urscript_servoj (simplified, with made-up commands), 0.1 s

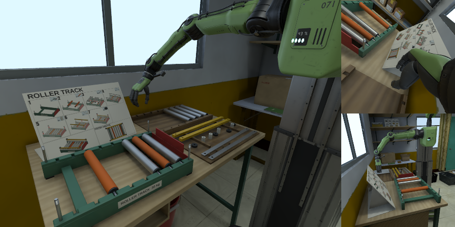R joints -58 95 59 37 83, 328 -649 159, -7 -4 -100, 97 22 -8, 42, tips 15 19 124, 21 76 125, 4 75 125, -13 76 122. Torso joints 814. Base. Camera 646 252 445, -46 -82 -34, -88 47 4
servoj([-1.0044, 1.6544, 1.0340, 0.6375, 1.4487])
rq_move(144)
set_thumb([0.015, 0.019, 0.124])
set_index([0.021, 0.076, 0.125])
set_middle([0.004, 0.075, 0.125])
set_ring([-0.013, 0.076, 0.122])
set_torso([0.814])
set_base([0.000, 0.000, 0.0000])

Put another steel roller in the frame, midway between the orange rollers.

servoj([-1.0059, 1.5702, 0.9387, 0.7356, 1.3659])
set_thumb([0.015, 0.018, 0.124])
set_torso([0.817])
set_base([0.000, 0.000, -0.0001])
